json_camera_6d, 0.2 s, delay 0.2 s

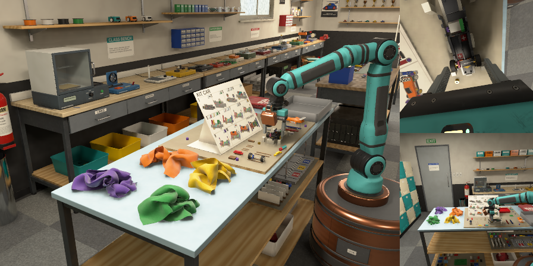R 357 -3 1671, 0 94 33, 85 18 -50, 78. Base. Camera 618, 0 -94 -33
{"arm": {"position": [0.357, -0.003, 1.671], "rotation": [0.534, -0.279, 0.798, 0.845, 0.178, -0.504], "gripper": 0.078}, "base": [0.000, 0.000, 0.000]}

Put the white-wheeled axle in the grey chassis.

{"arm": {"position": [0.319, -0.001, 1.593], "rotation": [0.535, -0.279, 0.798, 0.845, 0.177, -0.504], "gripper": 0.078}, "base": [0.000, 0.000, 0.000]}
